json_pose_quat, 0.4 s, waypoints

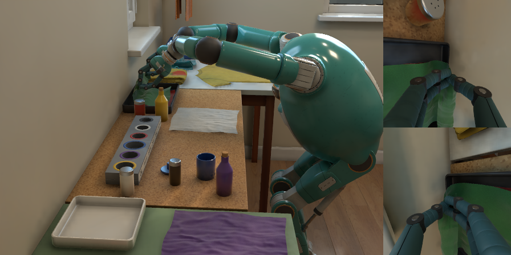R 721 -150 101, 69 5 -72, -72 -5 -69, 0, tips 0 -6 145, 12 3 147, -12 0 146. L 702 55 102, 70 5 -72, 71 6 70, 0, tips 0 10 145, 12 -1 145, -12 -2 147. Base. Camera 224 1875 663, 14 -92 -37, -99 -15 0
{"right": {"position": [0.721, -0.150, 0.101], "rotation": [0.274, -0.676, 0.634, -0.255], "gripper": 0.000, "thumb": [0.000, -0.006, 0.145], "index": [0.012, 0.003, 0.147], "middle": [-0.012, 0.000, 0.146]}, "left": {"position": [0.702, 0.055, 0.102], "rotation": [0.258, 0.630, 0.679, 0.274], "gripper": 0.000, "thumb": [0.000, 0.010, 0.145], "index": [0.012, -0.001, 0.145], "middle": [-0.012, -0.002, 0.147]}, "base": [0.000, 0.000, 0.000]}

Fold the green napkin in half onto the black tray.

{"right": {"position": [0.717, -0.150, 0.100], "rotation": [0.265, -0.683, 0.635, -0.243], "thumb": [0.000, 0.008, 0.138], "index": [0.012, -0.009, 0.142], "middle": [-0.012, -0.008, 0.141]}, "left": {"position": [0.699, 0.054, 0.102], "rotation": [0.247, 0.634, 0.683, 0.264], "thumb": [0.000, -0.001, 0.140], "index": [0.012, 0.006, 0.142], "middle": [-0.012, 0.008, 0.142]}}
